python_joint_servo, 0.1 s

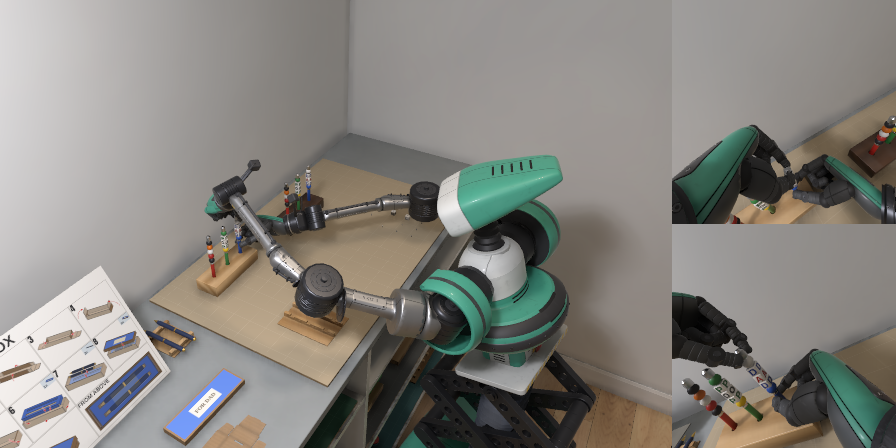R joints 108 -7 -93 50 45 -22 126, 723 264 77, 17 92 -36, 98 -18 1, 0, tips 17 36 124, 17 55 125, 7 45 63, -10 43 56, -22 42 51. L joints 126 43 -86 53 104 -71 20, 723 273 171, -1 -41 -91, -100 0 1, 1, tips 16 -35 124, 16 -57 125, 7 -45 63, -10 -42 56, -22 -42 51. Torso joints 123. Base. Camera -313 1120 1092, 51 -63 -58, -78 -63 1
right.servo_j([1.881, -0.114, -1.627, 0.879, 0.789, -0.377, 2.205])
right.gripper.move(0.000)
right.move_thumb(0.017, 0.036, 0.124)
right.move_index(0.017, 0.055, 0.125)
right.move_middle(0.007, 0.045, 0.063)
right.move_ring(-0.010, 0.043, 0.056)
right.move_little(-0.022, 0.042, 0.051)
left.servo_j([2.197, 0.745, -1.497, 0.929, 1.810, -1.233, 0.346])
left.gripper.move(0.001)
left.move_thumb(0.016, -0.035, 0.124)
left.move_index(0.016, -0.057, 0.125)
left.move_middle(0.007, -0.045, 0.063)
left.move_ring(-0.010, -0.042, 0.056)
left.move_little(-0.022, -0.042, 0.051)
torso.move(0.123)
base.move(0.000, 0.000, 0.000)

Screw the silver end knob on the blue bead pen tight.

right.servo_j([1.881, -0.114, -1.627, 0.880, 0.789, -0.378, 2.205])
right.move_thumb(0.019, 0.053, 0.118)
right.move_index(0.019, 0.040, 0.119)
right.move_little(-0.021, 0.042, 0.051)
left.servo_j([2.211, 0.774, -1.519, 1.002, 1.756, -1.208, 0.468])
left.gripper.move(0.000)
left.move_thumb(0.016, -0.034, 0.124)
left.move_index(0.016, -0.058, 0.125)
left.move_middle(0.007, -0.044, 0.064)
left.move_ring(-0.010, -0.041, 0.057)
left.move_little(-0.022, -0.041, 0.052)
